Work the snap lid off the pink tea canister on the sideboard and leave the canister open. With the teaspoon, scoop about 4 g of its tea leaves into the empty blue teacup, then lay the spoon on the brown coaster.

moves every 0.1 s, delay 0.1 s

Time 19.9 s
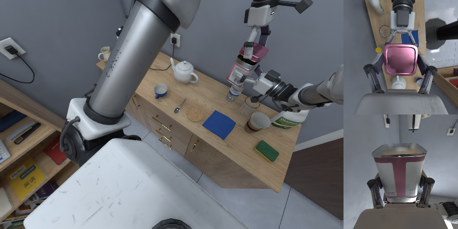C560 R574592358435501576424500435073e580530276 L576572357523593473424500435081e509506315

L495496504
L490493511
L483490521500501500500
L477491527500502500500
L475500529500504500500
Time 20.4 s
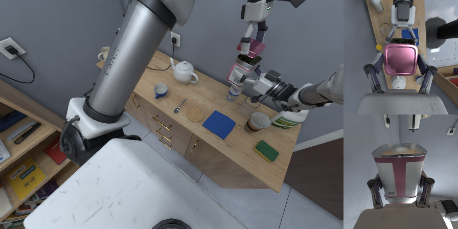C560 R574592358435500576424500435073e580530277 L573569361523593472424500436081e507506319

L476512528500507500500
L477525527501510500500
L477535526501512500500
L478543523501512501500
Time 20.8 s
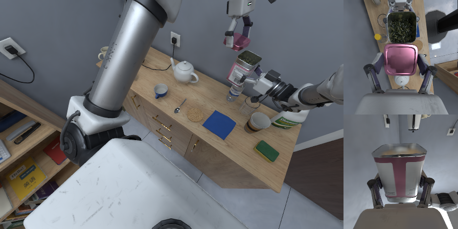C560 R574592358435501576424500435073e581530276 L564573373521593470418500443081e502510329

L479547519501512501500
L482552513501513500500
L485555509501513500500
L488560504501513500500
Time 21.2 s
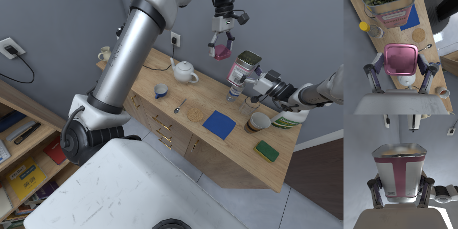C560 R574592358435501576424500435073e581530276 L555592382515593467409500458081e501519338

L491562500501513500500
L493567495501513500500
L495570490501513500500
L499573485501512500500
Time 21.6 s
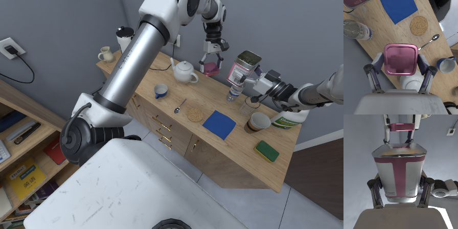C560 R574592358435501576424500435073e580530276 L552618383509593465403500476081e504532345

L502573481501511500500
L505567479501509500500
L507560477501507500500
L508547480
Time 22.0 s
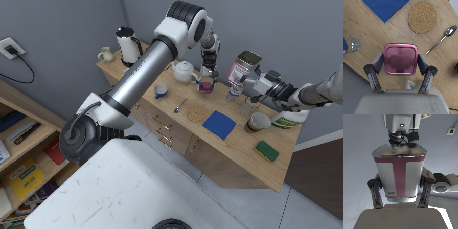C560 R574592358435501576424500435073e580530276 L552648377503593464400500491081e511548347

L507537482
L505524488500500499500
L503515491
L502506496
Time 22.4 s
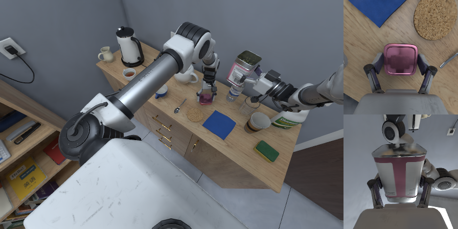C560 R574592358435501576424500435073e580529276 L555664370502593464400500495081e516559345

L500502498501500500515
hold
L499499498
hold
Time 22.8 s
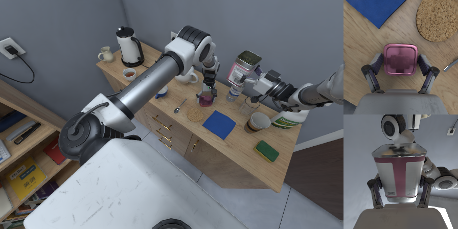C560 R574592358435501576424500435073e580530276 L555666370502593465400500495094e517560345

hold
hold
L501494499
L502489499
L500485499500502500500
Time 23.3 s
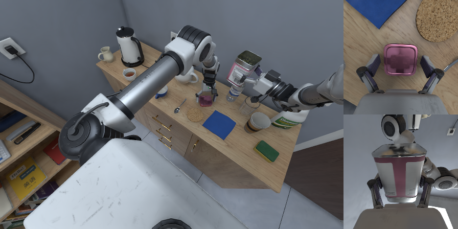C560 R574592358435501576424500435073e580530276 L555666370502593464400500495096e517560345

L494484498501506500500
L480488497502513499500
L465493496503520499500
L449495494504525499500
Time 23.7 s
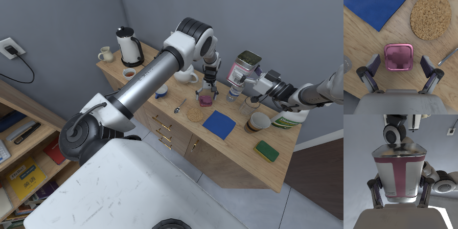C560 R574592358435500576424500435073e580530276 L553661369499594466400501504096e516554344

L440493492505529499460
L441490492505528500460
L447490493504525500460
L459495494503518501460
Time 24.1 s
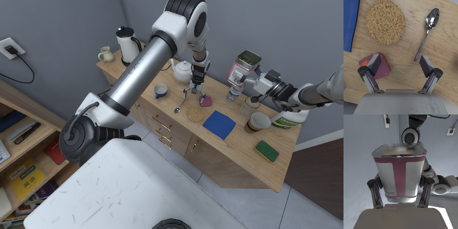C560 R574592358435500576424500435073e581530276 L531658367491596474408502539086e509541346

L473501496502510501467
L485505497501505501500
L493506498
L497503498
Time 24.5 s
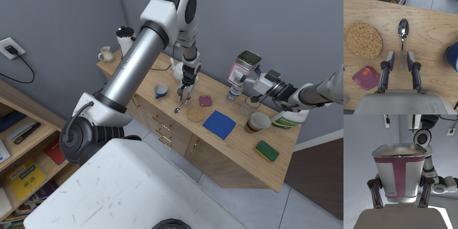C560 R575592358435501576424500435073e581530276 L519658366487597478416501555030e503536348

L499500498
hold
hold
hold
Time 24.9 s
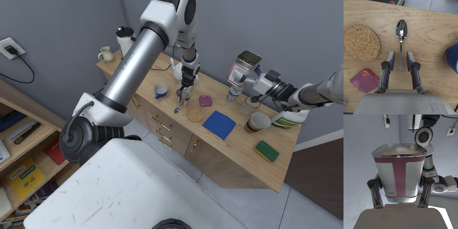C560 R574592358435501576424500435073e581530276 L518659366486597479417500555030e502536348

hold
hold
L501499499
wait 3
L500500498
L500502498
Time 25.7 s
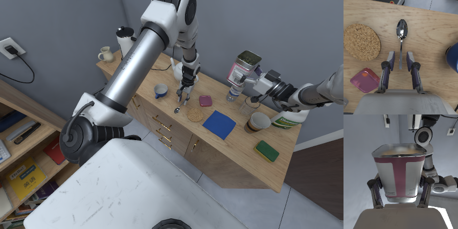C560 R574592358435501576424500435073e581530276 L518659366486597479417500555030e503537348

L500505499
L501505499
L501505499
L500505498
